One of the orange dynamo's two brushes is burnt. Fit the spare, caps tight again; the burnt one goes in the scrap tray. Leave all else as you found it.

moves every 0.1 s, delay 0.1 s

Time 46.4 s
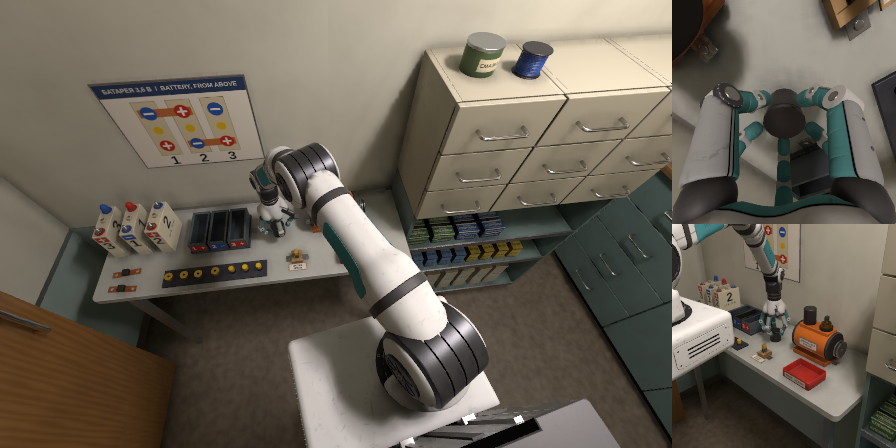C556 R446732408500600500401500487059t500462646i535489646m522530647r478530647l465488646e490601345

R501452499
R502447499
R503446500
R507447501
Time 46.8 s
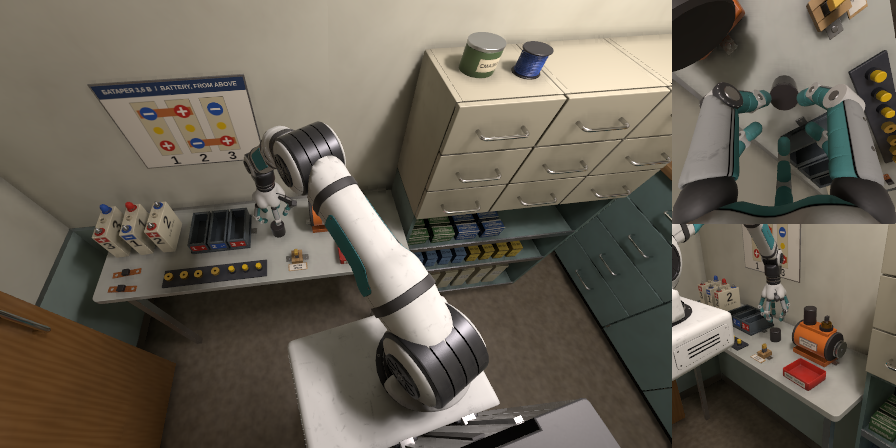C556 R446713408500600500401500487059t500462646i536488646m522530647r478530647l464488646e492586341

R515449503
R527457506
R539467509
R547481511
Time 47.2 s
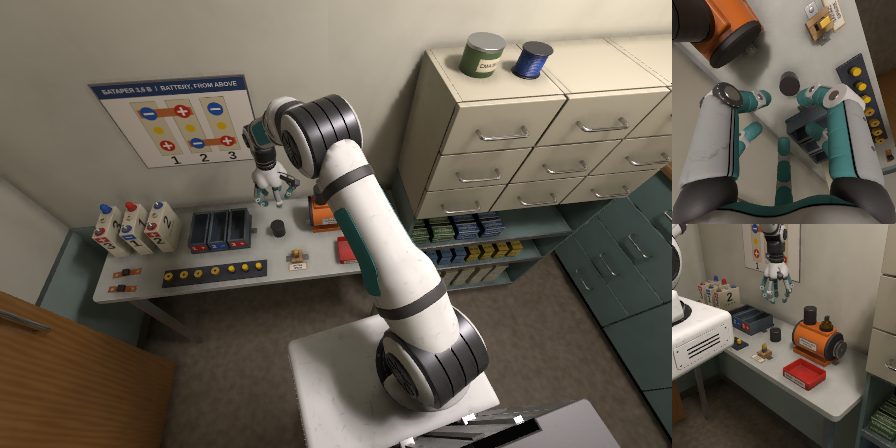C556 R453691410500600501401500487059t500462646i536488646m522530647r478530647l464488646e499572337

R551492512
R552499512
R553500512
R553501512
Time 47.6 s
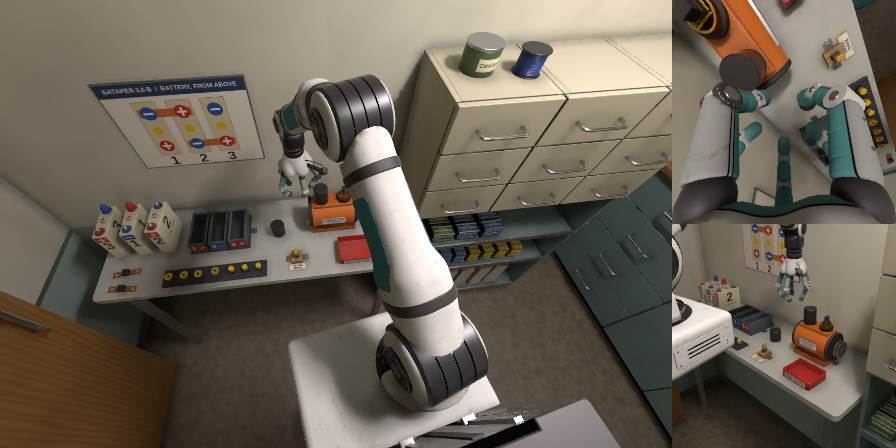C556 R474686415500600500401500487059t500462646i536488646m522530647r478530647l464488646e509566338

R553500512
R551500512
R548501511
R538501508
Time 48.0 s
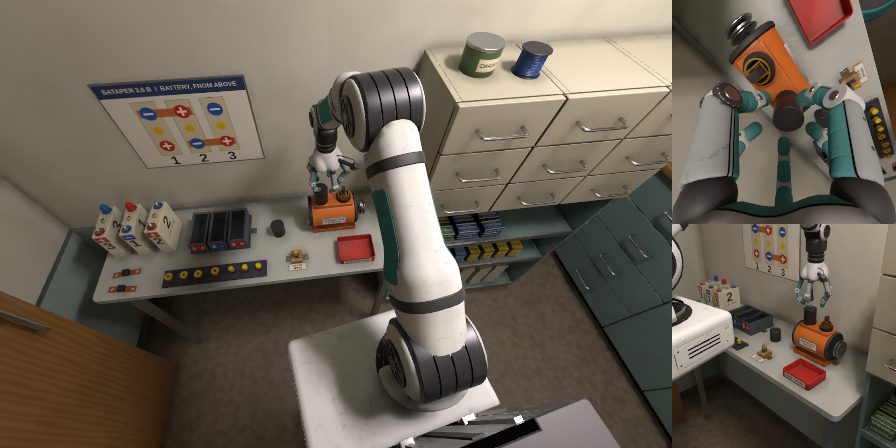C556 R497687421500600500401500487059t500462646i536488646m522530647r478530647l464488646e519564341

R526500505
R513499502
R504499500
R501499499
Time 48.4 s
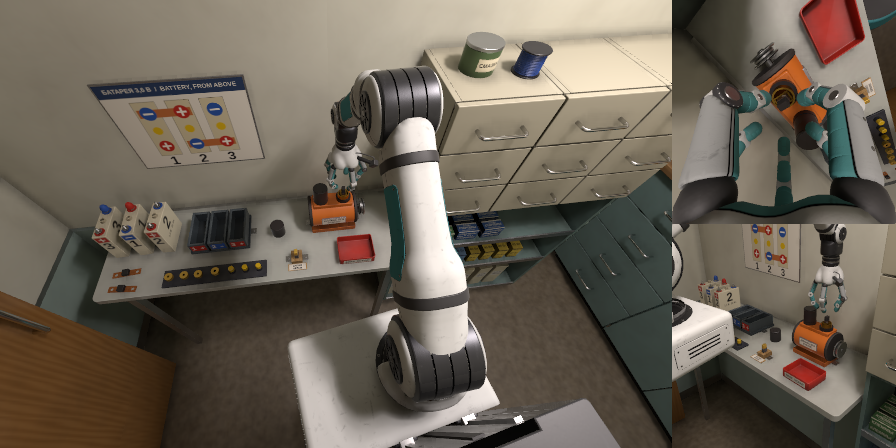C556 R508688424500600500401500487059t500462646i536488646m522530647r478530647l464488646e524565342

hold
hold
R500505499t500503500i497501500m498497500r502497500l503501500
R499511500t500506500i494502500m496494500r504494500l506502500
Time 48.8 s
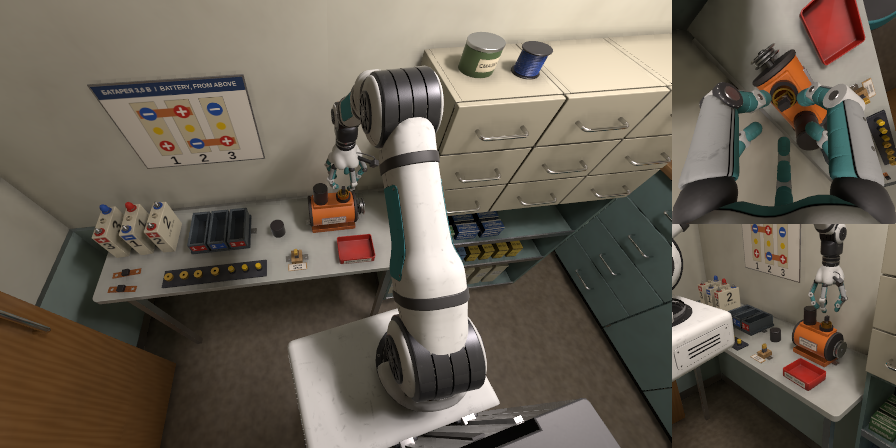C556 R509688424500600500401500487059t500462646i536488646m522530647r478530647l464488646e525565342

R500514500t500509500i491503500m494492500r506492500l509503500
R500515500t500511500i490504500m493491500r507491500l511504500
R501514499t500504500i494502500m497495500r503496500l505502500
R501513499t500504500i495502500m497496500r503496500l505502500
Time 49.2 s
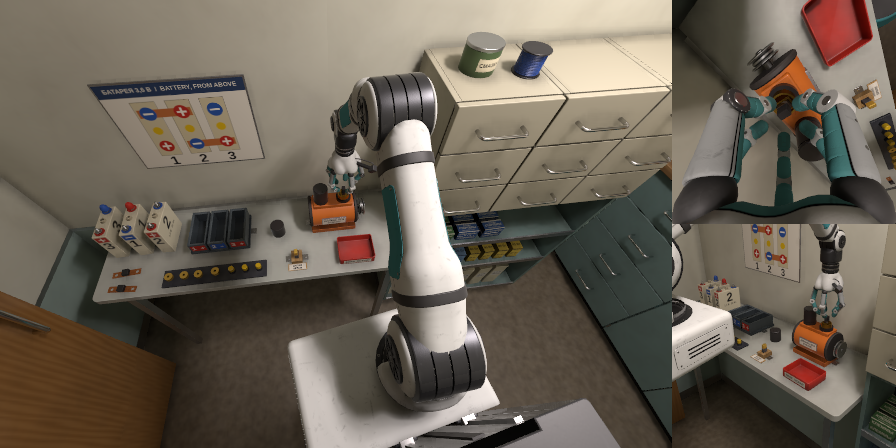C556 R508695424500600500401500487038t500473646i527491647m516522647r484522647l474491647e524568345

R501510499i498501499m498497499r502497499l502501499
R501507500t500505498i494502497m495494497r505494497l507502497
R501503499t500502500i498501500m499499500r501499500l502500500
Rt500502499i497501499m498498499r502498499l503501499
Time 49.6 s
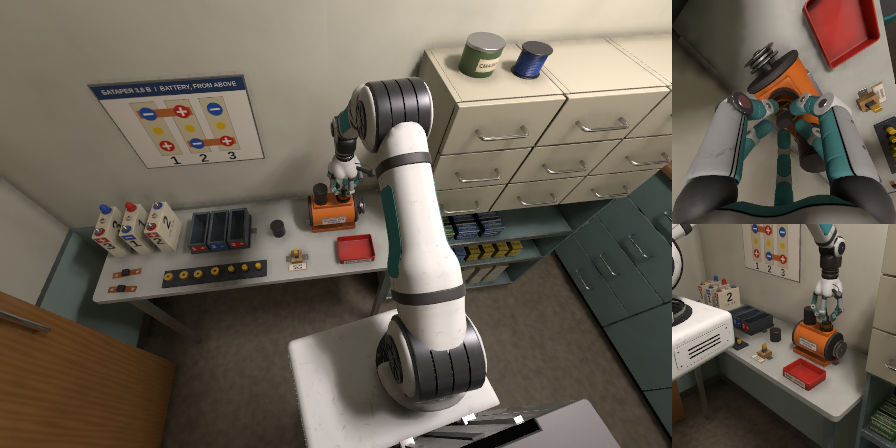C556 R508699424500600500401500487028t500477646i522493645m512517645r488517645l479493645e524571347

Rt500499501i502499501m502502501r498502501l498499501
Ri501500501l499500501
Rt500500501m500500501r500500501
Rt500504501i497501501m498497501r502497501l503501501
Rt500505500i496501500l504501500
Rt500505500i495501500m497496500r503496500l505502500
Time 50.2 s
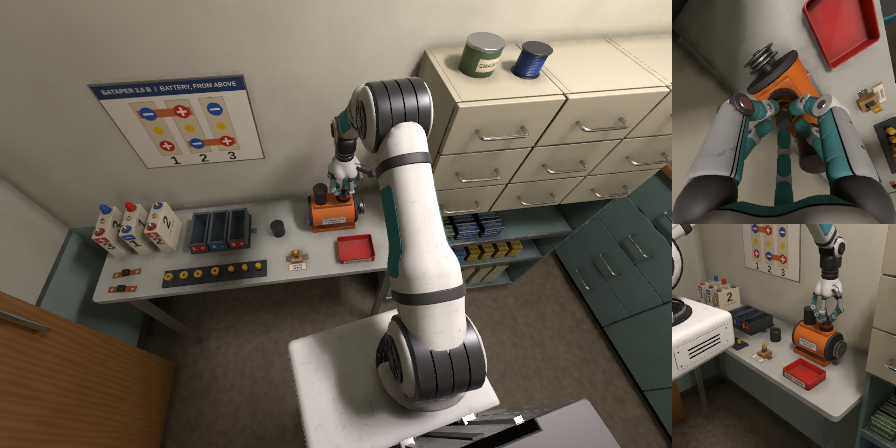C556 R508699424500600500401500487028t500478647i522493647m513517647r487518647l478493647e524571347

Rt500506500i495501500m496495500r504495500l505502500
Rt500505500i495501500m496495500r504495500l505502500
Rt500505500i495502500m496495500r504495500l505502500
Rt500506500i495502500m499499499l501500500
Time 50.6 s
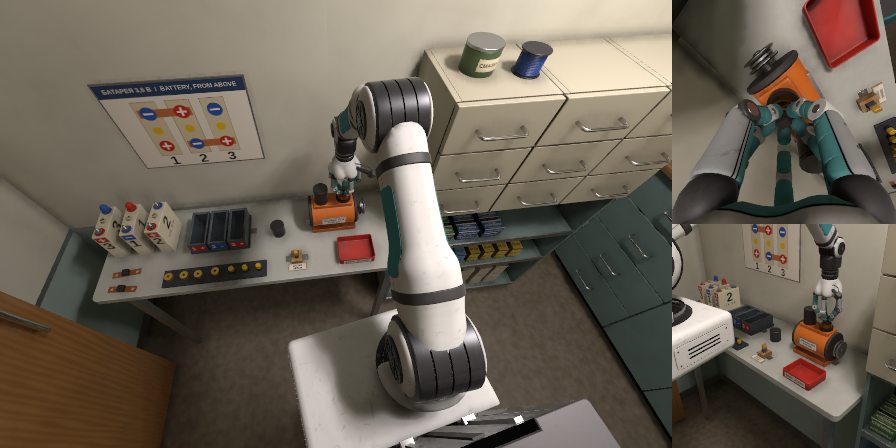C556 R508699424500600500401500487015t500485647i517494647m509513648r491513647l484495647e524571347

Ri499500500r500499499
R501500499t500503498i495502497m496494496r504494496l507502497
Rt500505496i490503494m493489494r507489493l512504494
Rt500508494i486504492m491486492r509486491l515505492
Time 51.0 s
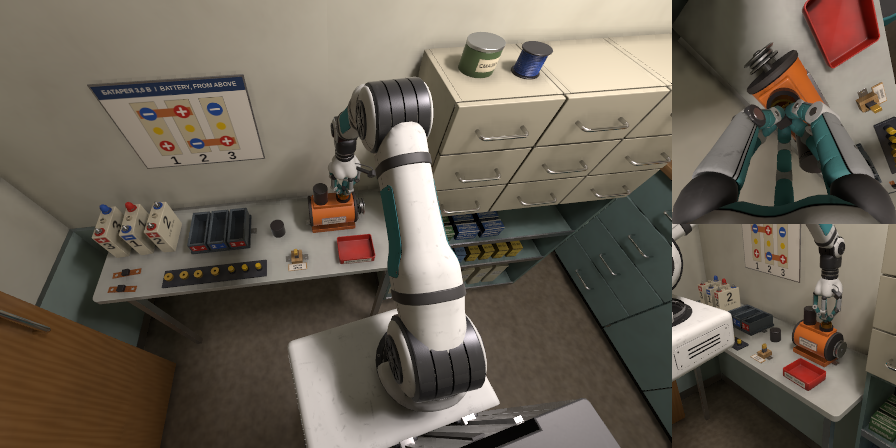C556 R508699424500600500401500487012t500488648i515495647m508512647r492512648l484495647e524571347

R501498499i487504492
R501491499m493489493r508489492
R501481499
R501471499r507489493
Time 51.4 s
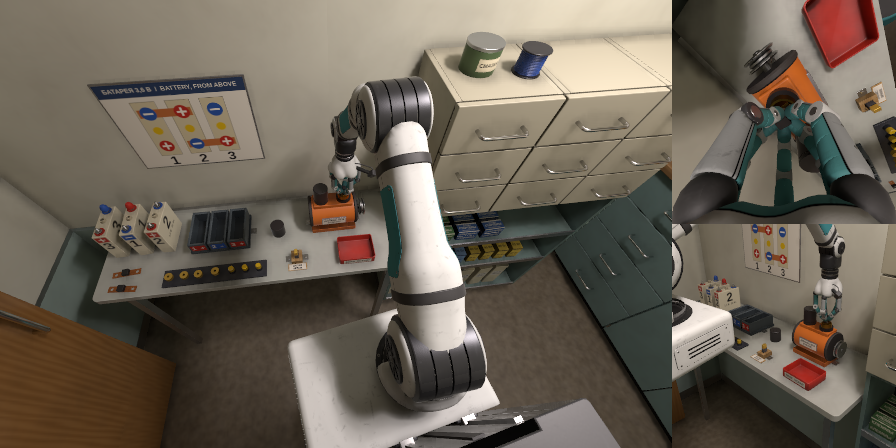C556 R508698424500600500401500487009t500487647i514495647m507510647r493510647l485495647e524570346

R502466496
R506472482
R511482466
R514493456
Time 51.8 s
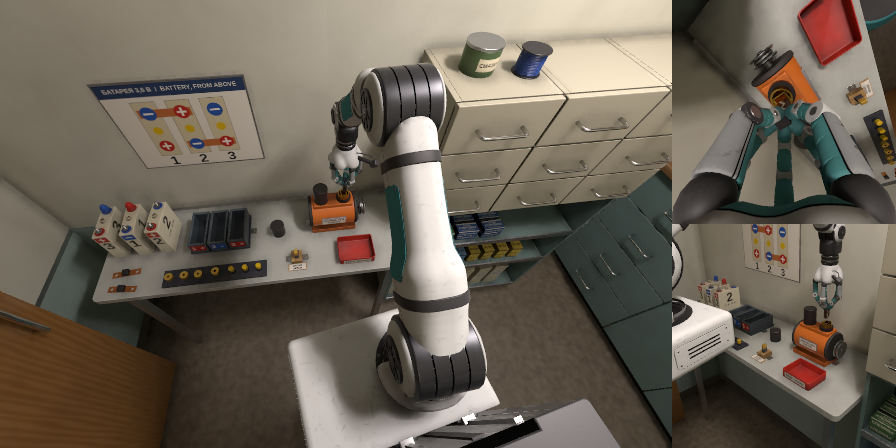C556 R509685420500600500401500487009t500487647i514495647m507510647r493511647l485495647e525561340

R516501452
R516506452
R515510453
R513519458
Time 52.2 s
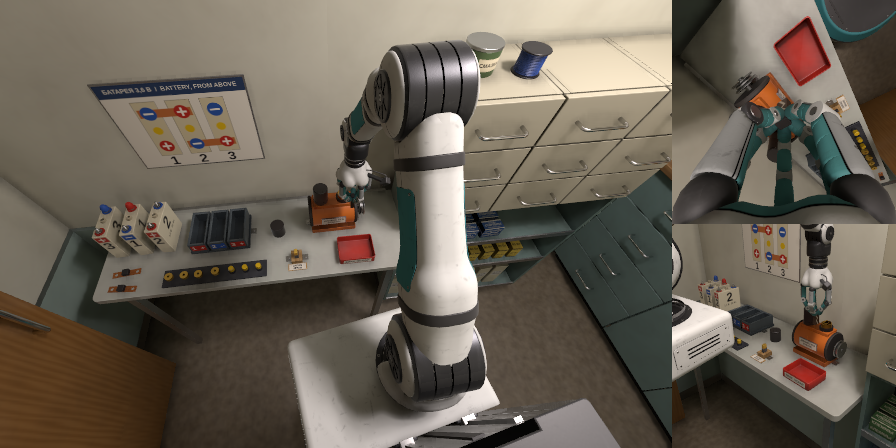C556 R515685401500600501401500487009t500487647i514495647m507510647r493511647l485495647e528550329

R511530465
R507540477
R504546489
R502547495
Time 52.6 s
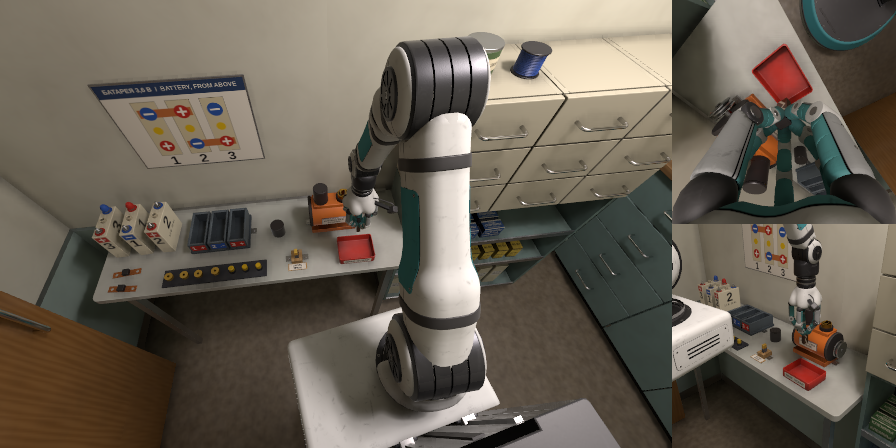C556 R520698386500600500401500487009t500487647i514495647m507510647r493511647l485495647e529551330

R501544498
R501534499t500509495i487503493m494489494r506488493l514504492
R501522499
R501511499
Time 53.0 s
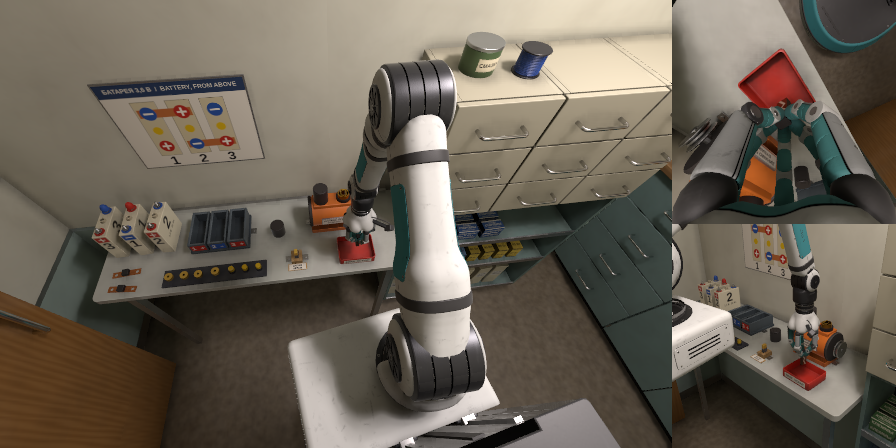C556 R520717385500600500401500487009t500487647i514495647m507510647r493510647l485495647e527562341

hold
hold
hold
hold
R501508499
